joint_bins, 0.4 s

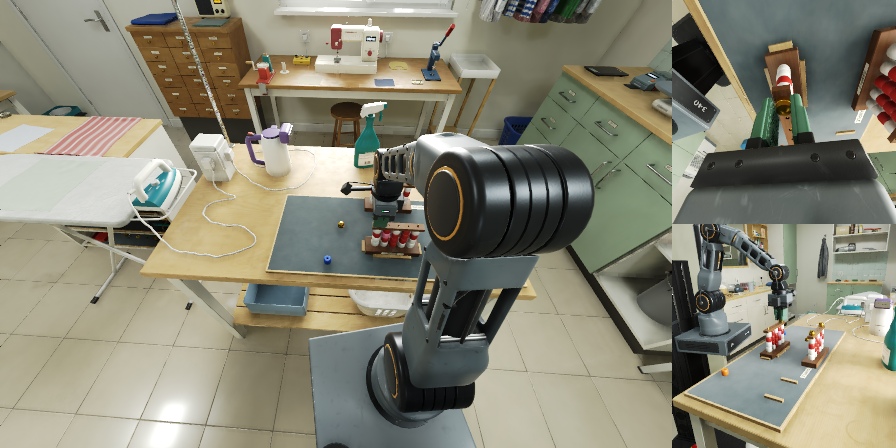R joints 6 9 119 0 52 -83, 432 -38 153, 0 0 -100, 97 -22 0, 18. Torso joints 510. Base. Camera 16 154 672, 63 -10 -77, -16 -99 0

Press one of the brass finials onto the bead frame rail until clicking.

128 128 128 128 128 128 121 128 128 128 128
